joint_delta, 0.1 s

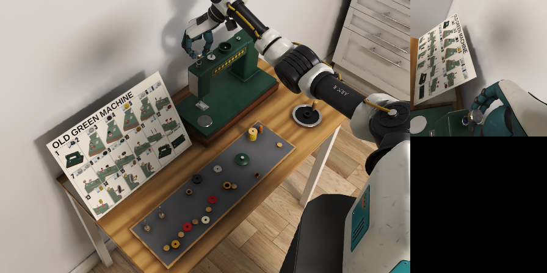R joints 57 47 43 54 -83 -51, 530 -604 312, 0 0 -100, 94 33 0, 19, tips 15 30 124, 24 63 126, 6 64 125, -10 42 56, -22 42 51. Torso joints 427. Base. Camera 261 391 1222, 15 -59 -80, -97 -24 0

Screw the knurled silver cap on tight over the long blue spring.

R503501485509503492485t502514496i499492498m500494498r499500501l500500500 B500500500
